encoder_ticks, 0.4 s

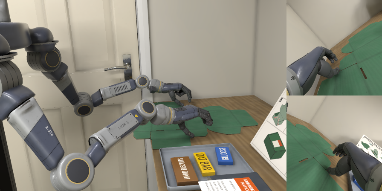R joints 13 39 -58 80 -11 -40 46, 650 25 854, 55 18 -82, 78 24 58, 54, tips 15 13 125, 21 83 125, 4 83 125, -12 83 122, -27 85 109. L joints 52 39 -43 73 43 -33 -18, 675 380 844, 54 -1 -84, -84 1 -54, 24, tips 15 -28 124, 24 -67 125, 6 -67 125, -10 -40 66, -21 -39 60. Torso joints 504. Base. Camera 423 -884 1247, 4 96 -27, 100 -6 -6
2197,2492,1388,2956,1926,1598,2567,54,15,13,125,21,83,125,4,83,125,-12,83,122,-27,85,109,2634,2487,1558,2874,2543,1667,1838,24,15,-28,124,24,-67,125,6,-67,125,-10,-40,66,-21,-39,60,504,0,0,2048

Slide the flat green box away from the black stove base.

2205,2450,1381,3009,1897,1569,2563,62,16,6,125,21,82,126,4,83,125,-12,83,122,-27,85,110,2741,2390,1547,3009,2555,1596,1777,29,15,-24,125,24,-67,125,6,-67,125,-10,-40,66,-21,-39,60,504,0,0,2048
